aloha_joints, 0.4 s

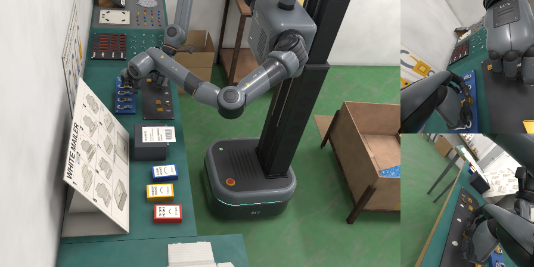R joints 104 54 -128 116 17 -11 70, 514 -2 19, 20 -3 -98, 33 94 4, 8, tips 18 29 107, 25 63 109, 6 44 74, -13 40 66. L joints 56 42 -50 88 81 -61 -23, 636 48 37, 2 -1 -100, -35 94 -2, 0, tips 17 -36 107, 25 -58 109, 6 -45 64, -14 -43 56. Torso joints 547. Camera 687 1324 1040, -20 -69 -69, -98 17 11
[0.972, 0.727, -0.877, 1.538, 1.421, -1.064, -0.402, 0.00, 0.017, -0.036, 0.107, 0.025, -0.058, 0.109, 0.006, -0.045, 0.064, -0.014, -0.043, 0.056, 1.814, 0.941, -2.230, 2.032, 0.302, -0.188, 1.226, 0.08, 0.018, 0.029, 0.107, 0.025, 0.063, 0.109, 0.006, 0.044, 0.074, -0.013, 0.040, 0.066, 0.547]

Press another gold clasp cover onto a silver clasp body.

[1.078, 0.587, -0.858, 1.238, 1.589, -1.185, -0.781, 0.00, 0.018, -0.042, 0.104, 0.025, -0.052, 0.106, 0.006, -0.045, 0.064, -0.013, -0.042, 0.056, 1.940, 0.841, -2.363, 1.947, 0.483, 0.037, 1.269, 0.08, 0.018, 0.030, 0.107, 0.026, 0.063, 0.109, 0.006, 0.044, 0.075, -0.013, 0.040, 0.066, 0.547]
